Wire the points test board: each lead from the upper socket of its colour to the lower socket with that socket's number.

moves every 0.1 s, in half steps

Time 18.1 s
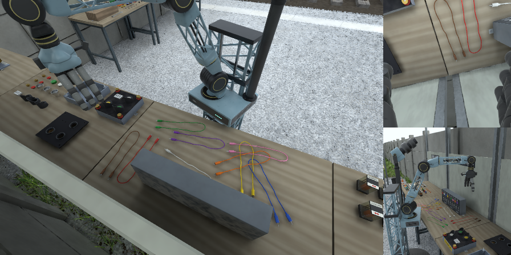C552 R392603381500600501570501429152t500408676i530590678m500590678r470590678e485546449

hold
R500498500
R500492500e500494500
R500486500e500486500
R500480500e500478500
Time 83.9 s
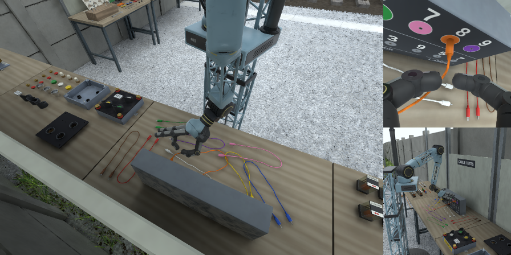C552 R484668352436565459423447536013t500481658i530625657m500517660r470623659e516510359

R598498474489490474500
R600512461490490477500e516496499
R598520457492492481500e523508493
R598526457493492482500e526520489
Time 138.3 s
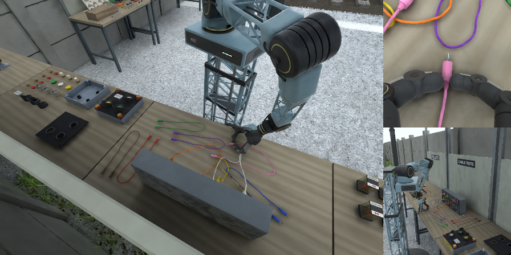C552 R555710386433574503494490599007t500484657i530621660m500513660r470624657e565553353

R503484500t500515491i500492506m500474483r500493506
R506474499i500492506r500492506
R510468500t500514492i500492506m500476484r500492506
R512458501t500511494i500492505m500481488r500492506
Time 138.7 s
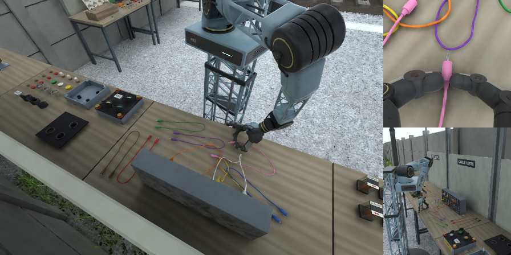C552 R556706386433574503494491599006t500484657i530612667m500513661r470615665e565549353

R512456501t500507496i500492505m500486492r500492505
R506470502i500492505m500487492r500492505
Ri500492504r500492505
R500498500i500494503r500492505
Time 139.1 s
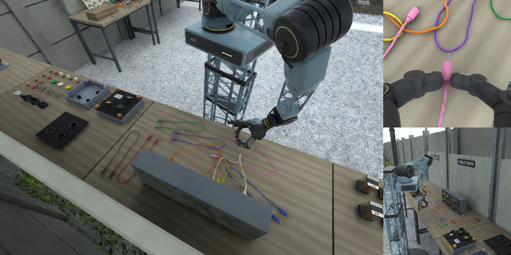C552 R557699386433574503494491599006t500484658i530603673m500513661r470606671e565543354

Rr500492505
Ri500497501r500495503
hold
R491488498i500497501
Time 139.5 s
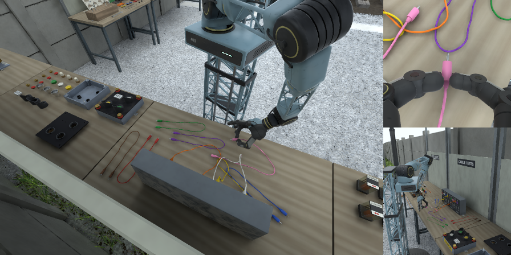C552 R558699386433574503494491599006t500484658i530597675m500513661r470599675e565543354

R476466495i500497501
R456446489
R437434484
R423432482
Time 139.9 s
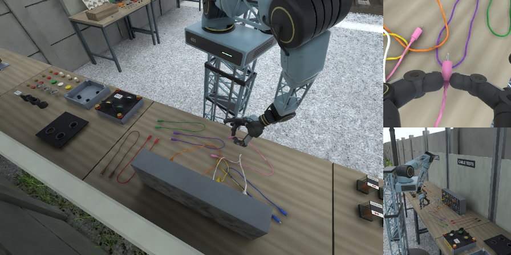C552 R549689384433574502494491599006t500484658i530595676m500513661r470599675e558532354

R416434481
R413440482500498503500
R411444482499494502500
R408448485499488502500m500486491
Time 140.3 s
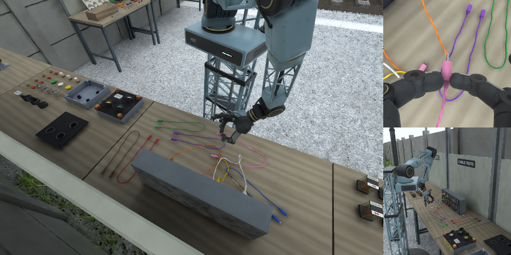C552 R531676380433574501492491599006t500484658i530594676m500513661r470599675e544516357

R404452484499480502500t500506497m500487492
R401458485499474502500t500507496m500486491
R399464483497470500500
R397474484497468500500t500509495m500483489r500500499
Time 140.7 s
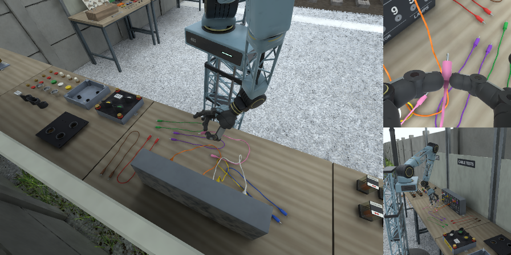C552 R510667376434574488474492596006t500483658i530594676m500513661r470599675e533504361

R397482484497464500500t500511494m500481487
R398492485497462500500t500512493m500478485
R401500485497462500500t500514492m500476483r500497501
R404510484497462500500t500515491m500474481
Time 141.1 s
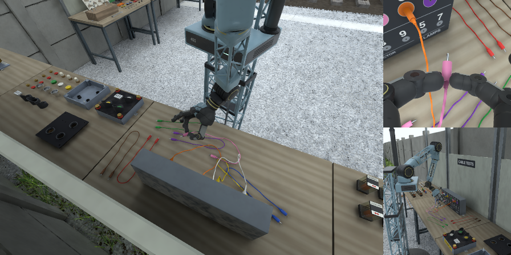C552 R488665372440574471450493586006t500484658i530594676m500513661r470598675e518502363

R408522485496462499500
R412534483497462498500t500516491m500473481r500498501
R415548480498462499500
R423562476498462499500e407570499
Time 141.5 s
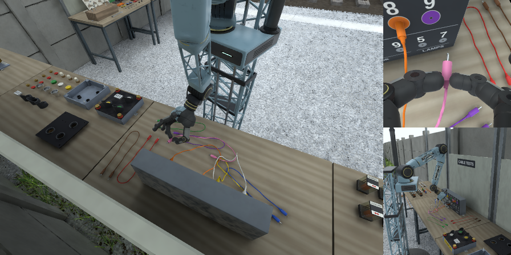C552 R470672368451575455428494569006t500484658i530594676m500513661r470595676e496510363

R432576473497464498500e417584497
R448582473497470498500
R464582475498476499500
R480574477498482499500e469578491
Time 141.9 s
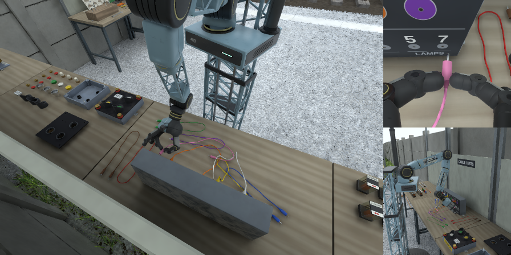C552 R459688362463575444414496552006t500484658i530594676m500513661r470595676e482528363

R491562478498488499500
R498542486500492500500
R499520494
Rt500514492m500474482r500499500
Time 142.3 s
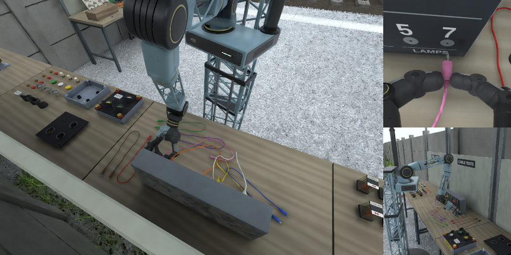C552 R458697359467574442411497546006t500484658i530594676m500513661r470595676e479537361

Rt500511494i500497501m500479486r500497501
Rt500507496i500496502m500484490r500496502
Ri500498501m500485491r500498501
Rr500501500
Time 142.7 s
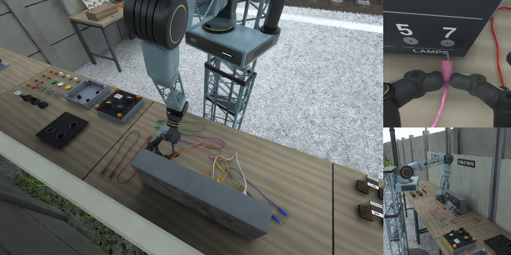C552 R458697359467574442411497546006t500484658i530592677m500513661r470591678e479537361

R498500499i500502499
R496500495
R496498489
R496498489501498498500
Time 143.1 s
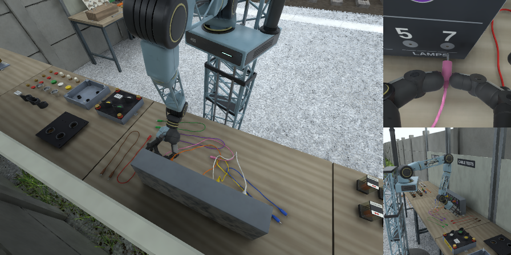C552 R457697358467575442411497546006t500484658i530593677m500513661r470593677e479536361

R496498489
R494500491
R494500491
R496500492
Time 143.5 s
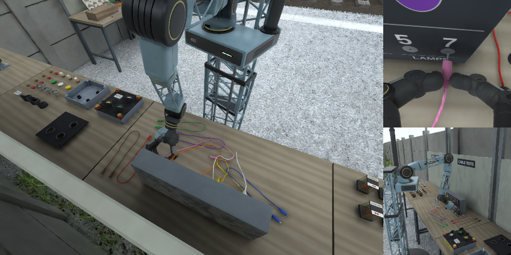C552 R456697356468575442411497545006t500484658i530593677m500513661r470593677e479535362

R496498492
R498498493
R496500495
R496500495t500508496i500501500m500484490r500502499
